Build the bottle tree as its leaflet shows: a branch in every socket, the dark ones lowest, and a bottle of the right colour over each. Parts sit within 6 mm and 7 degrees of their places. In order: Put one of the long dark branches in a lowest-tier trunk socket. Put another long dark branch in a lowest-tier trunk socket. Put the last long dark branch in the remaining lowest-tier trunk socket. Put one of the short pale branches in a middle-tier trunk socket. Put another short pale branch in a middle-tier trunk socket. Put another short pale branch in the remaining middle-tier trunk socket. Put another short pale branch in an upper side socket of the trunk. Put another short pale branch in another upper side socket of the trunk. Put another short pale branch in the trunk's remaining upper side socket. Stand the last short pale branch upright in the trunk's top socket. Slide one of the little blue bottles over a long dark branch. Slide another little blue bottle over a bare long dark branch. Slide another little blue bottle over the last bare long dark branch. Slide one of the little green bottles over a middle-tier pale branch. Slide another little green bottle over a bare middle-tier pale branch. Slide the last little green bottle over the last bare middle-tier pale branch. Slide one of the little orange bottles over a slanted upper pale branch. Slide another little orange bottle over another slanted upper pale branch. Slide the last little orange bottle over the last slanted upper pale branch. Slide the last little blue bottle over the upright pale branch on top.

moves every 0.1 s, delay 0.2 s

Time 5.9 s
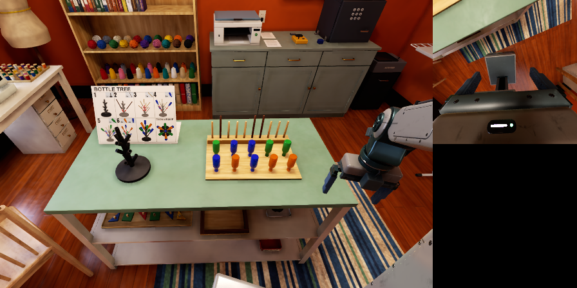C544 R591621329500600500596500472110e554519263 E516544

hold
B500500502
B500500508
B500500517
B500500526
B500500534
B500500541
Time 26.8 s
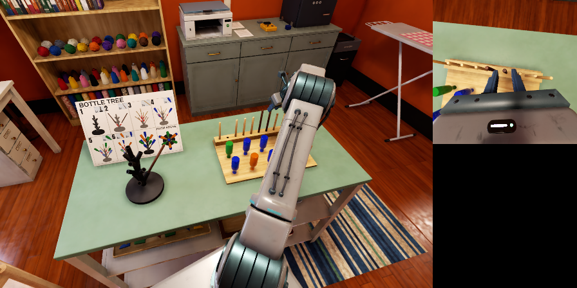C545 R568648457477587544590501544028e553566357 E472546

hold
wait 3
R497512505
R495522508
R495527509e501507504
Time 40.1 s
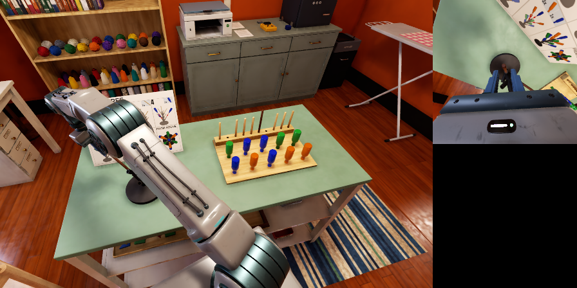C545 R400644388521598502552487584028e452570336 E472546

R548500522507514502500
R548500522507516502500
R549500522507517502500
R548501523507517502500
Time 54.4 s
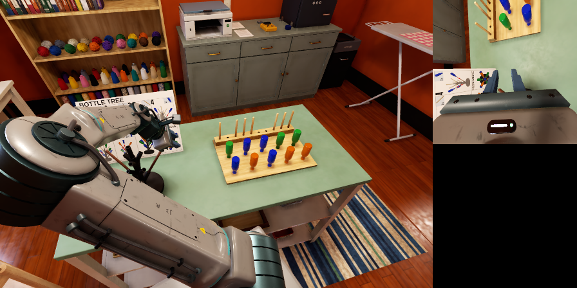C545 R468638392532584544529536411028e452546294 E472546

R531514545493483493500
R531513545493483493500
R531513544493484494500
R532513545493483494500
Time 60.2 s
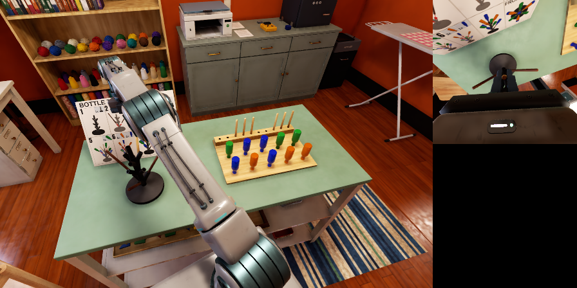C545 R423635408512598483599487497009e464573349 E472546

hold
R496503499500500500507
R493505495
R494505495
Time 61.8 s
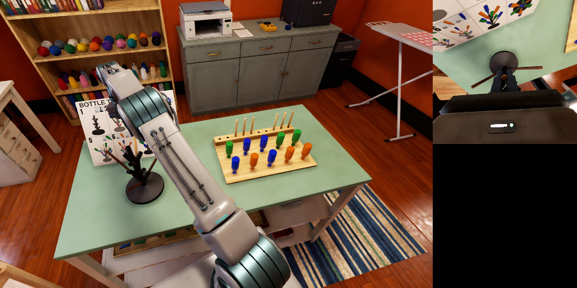C545 R422638404512598483599488497009e463570347 E472546

hold
hold
R499502501500499499500
R499504499
R499504499
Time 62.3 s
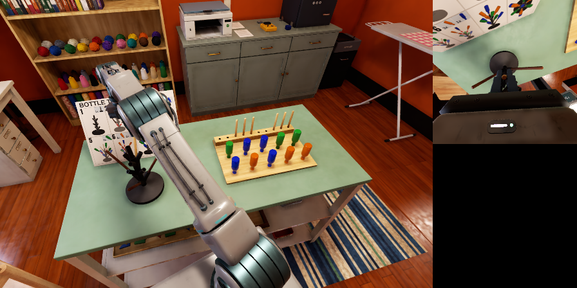C545 R422639404512598483599488497009e463571347 E472546

R499504500
R499503501
R499503501
R499504500
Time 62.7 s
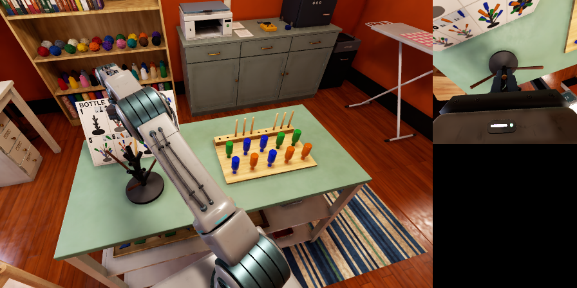C545 R422640403513598483599487498009e463570346 E472546

R499505499
R499509496
R500512493
R500514491
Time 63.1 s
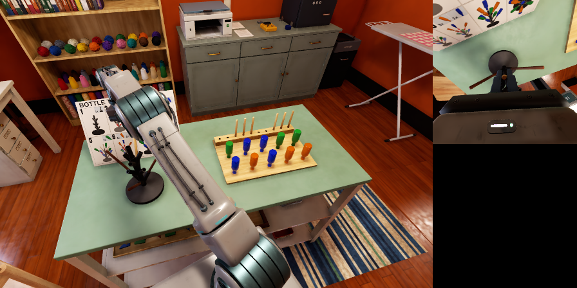C545 R422641402513598483599487498009e463569345 E472546

R500513492
R500509496
hold
R499502501
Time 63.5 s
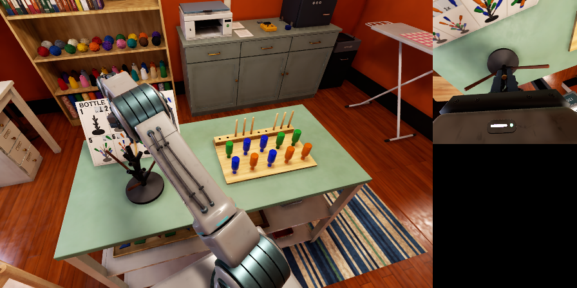C545 R423646398513598483599487498009e462566343 E472546

hold
R499502501500500500515
hold
hold
hold
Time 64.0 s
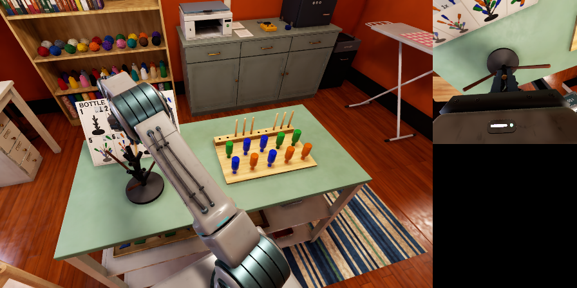C545 R423646398513598483599487498014e463565342 E472546

R498500503
R497493506
R497484511
R496476514
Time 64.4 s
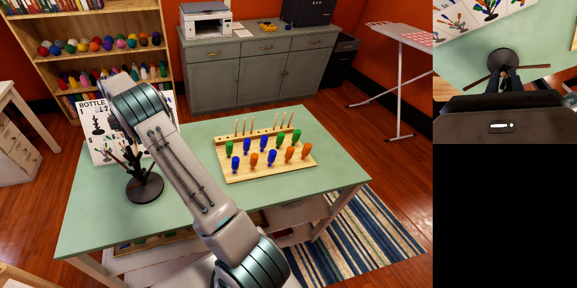C545 R422646398513598483599487498024e462565342 E472546

R498474517500500500504
R513481520500501500500
R531491522501503500500
R543497524502505501500
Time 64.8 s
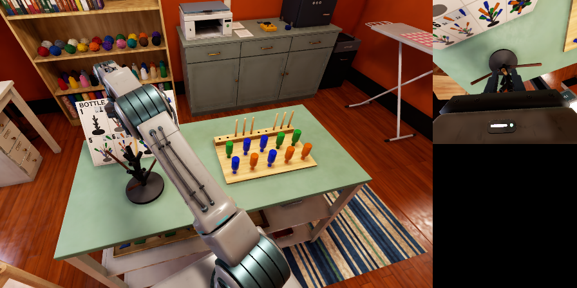C545 R422635403512598483599487498028e463567345 E472546

R547501524502506501500
R548503524502507501500
R549504524502508501500
R549505524503508501500
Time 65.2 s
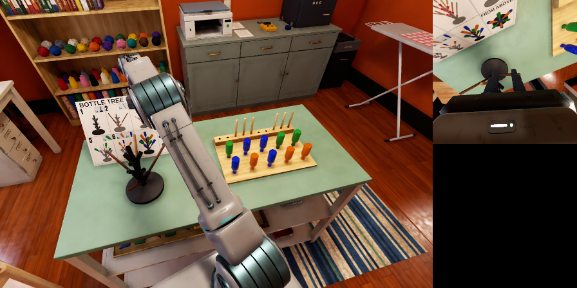C545 R441634412510598485599488490028e472563348 E472546

R548507525503507500500
R548509526503507500500
R548511525502507501500
R548513524502508501500
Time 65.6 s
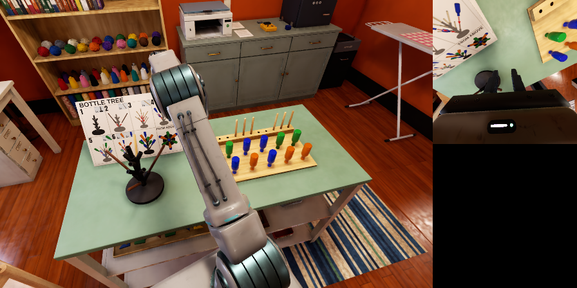C545 R462636422507599488597490479028e481559351 E472546

R548514523503508501500
R548514522503507501500
R549512521503507501500
R550512520503507501500
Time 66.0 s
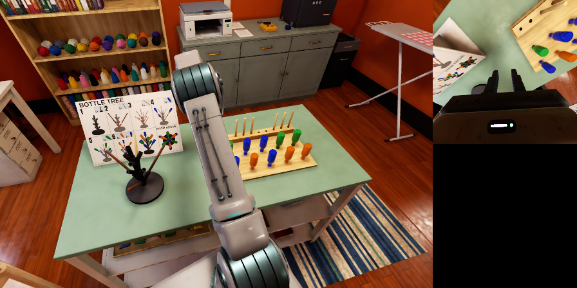C545 R483641432504600491594493467028e491561356 E472546

R550513520503507501500
R550512520502508501500
R550512520502508501500
R550513519503507501500
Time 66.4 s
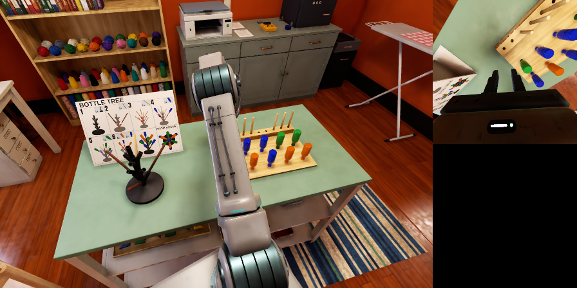C545 R505646439502600495590496457028e501564361 E472546

R549513519503507501500
R544511517502506500500
R536511515502505500500
R525510511
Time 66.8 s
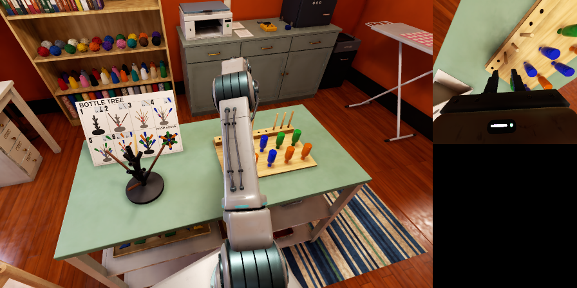C545 R526651447499600498585499447028e512570367 E472546

R517508508501501500500
R508506505500501500500
hold
hold
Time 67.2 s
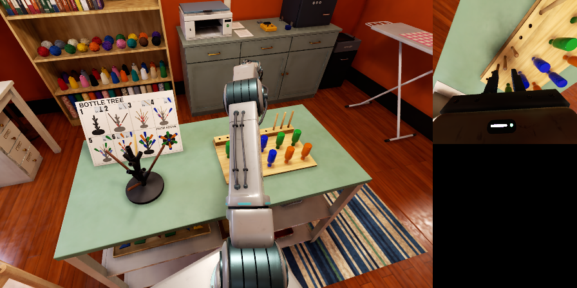C545 R536654450499600500583501444028e519576369 E472546

hold
R500512504
R500523504500500499500
R500529504
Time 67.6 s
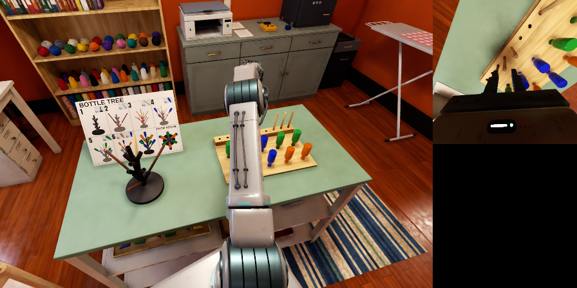C545 R536654450499600500583501444028e520577370 E472546

R500526503
R500520502
R500513502501500500472
R499507502
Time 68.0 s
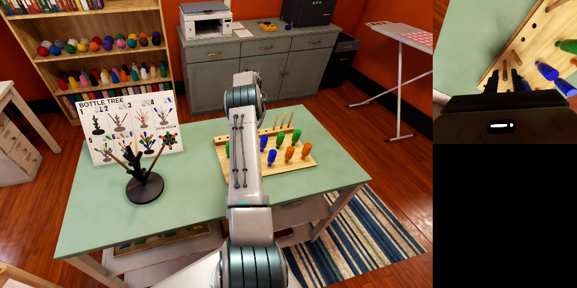C545 R536665451500600499583500444028e520582372 E472546

hold
hold
hold
R500493503
R500482503
